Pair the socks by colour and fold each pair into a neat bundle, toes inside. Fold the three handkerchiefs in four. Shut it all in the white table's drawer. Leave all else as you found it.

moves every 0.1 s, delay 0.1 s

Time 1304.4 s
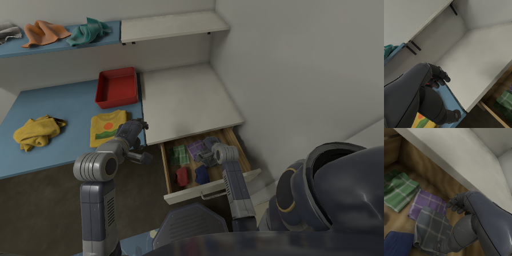C555 R521675336499600504474496596074t515502625i521591625m504591625r487592622l473588609e539627233 L452620324503594534492534406063t514492624i521415626m504414625r487414622l473412609e445631223 E485555

R497482496506500502500t500510500i500488500m500488500r500489500
R496479495507500502500t500510500i500488500m500488500r500488500l500492499
R495478495507500501500t500510500i500489500m500489500r500488500l500497500
R494479494508500502500t500509500i500495500m500495500r500494499l500497500
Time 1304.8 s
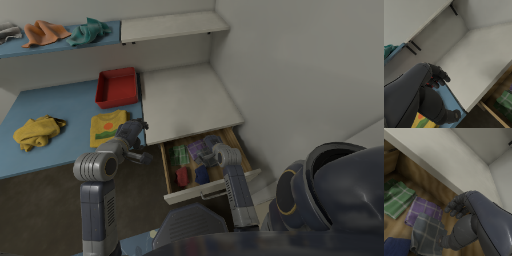C555 R520668335497599512474488596049t515514625i521577626m504577626r487578622l473577610e539625228 L452620324503594534492534406063t514492624i521415626m504414625r487414622l473412609e445631223 E485555

R493481493509500503500t500503499i499497499m500498499r500496499l500498500
R493482493511500503500t501516496i499490498m501494498r500499500e503489480
R492484491512500503500t500503500i500498500m500498500e509488478
R492486490512500503500t501515497i500493499m500496499
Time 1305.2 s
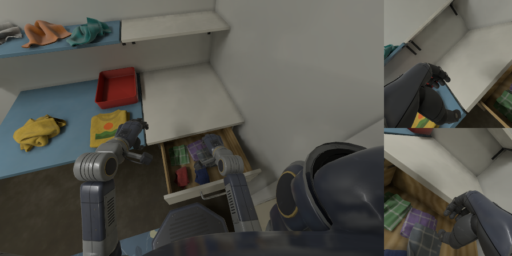C555 R517659333493596526475473593031t515524624i521568625m504570625r487571621l473573609e538621219 L452620324503594534492534406063t514492624i521415626m504414625r487414622l473412609e445631223 E485555

R494490492510500502500t499495502i500505501m500502501
R495493494507500502500
R496497496504500501500
hold
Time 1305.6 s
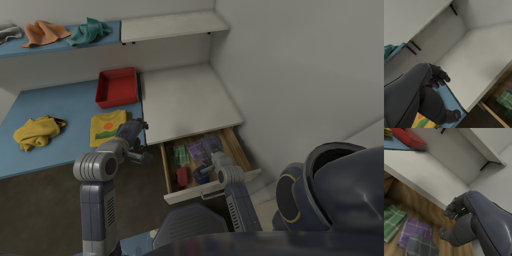C555 R515653330489591540476458588028t515526624i521569625m504569625r487571622l473573609e540615211 L452620324503594534492534406063t514492624i521415626m504414625r487414622l473412609e445631224 E485555

hold
hold
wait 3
Re510502502
hold
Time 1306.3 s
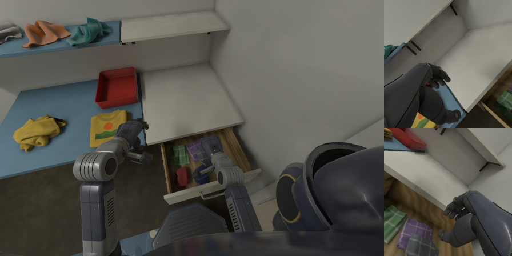C555 R514653330489591541476458587031t515524625i521570625m504570625r487571622l473573609e540615211 L452620324503594534492534406063t514492624i521415626m504414625r487414622l473412609e445631223 E485555

hold
hold
hold
B496500500
B486500500
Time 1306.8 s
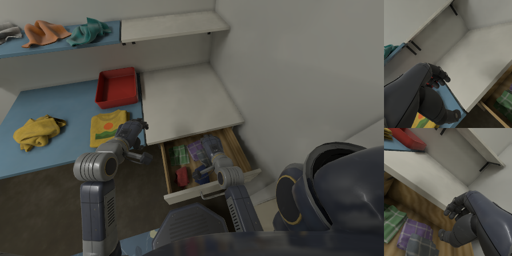C555 R514653330489591541476458587031t515524625i521570625m504570625r487571622l473573609e542615211 L452620324503594534492534406063t514492624i521415626m504414625r487414622l473412609e445631223 E485555

B471500500
B458500500
B448500500
B443500500
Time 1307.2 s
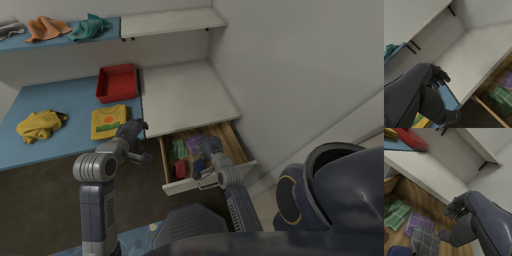C555 R519658327489591540476458588031t515524625i521570625m504570625r487571622l473573609e546620207 L456625322503594534492534406063t514492624i521415626m504414625r487414622l473412609e449636220 E485555

B442500500
B444500500
B450500500
B459500499
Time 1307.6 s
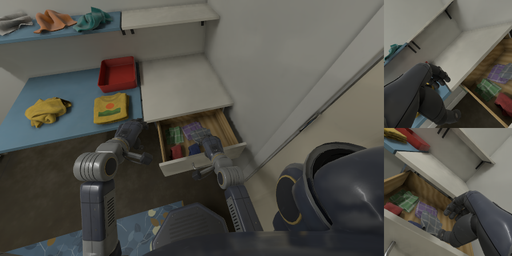C556 R515656324489591541477458588031t515524625i521570625m504570625r487571622l473573609e540618207 L452623319503594534491534407063t514492624i521415626m504414625r487414622l473412609e443634221 E485555

B471500499
B484500500
hold
hold
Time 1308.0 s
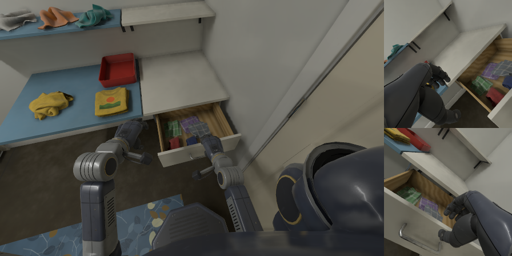C555 R515654330488590541476457587031t515524625i521570625m504570625r487571622l473573609e543616212 L452621324502594535493535407063t514492624i521415626m504414625r487414622l473412609e446632224 E485555

hold
hold
hold
hold
